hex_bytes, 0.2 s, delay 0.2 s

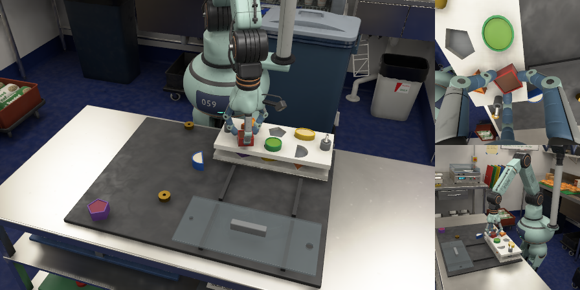R 76 615 848, 1 100 2, -85 2 -53, 41, tips 0 -30 146, 23 14 145, -25 15 146. Base. Camera 711, 0 61 79, 100 0 0

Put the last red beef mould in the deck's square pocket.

80280281E800800800CFD8008008007FF80D8017FE7F07FF800800800
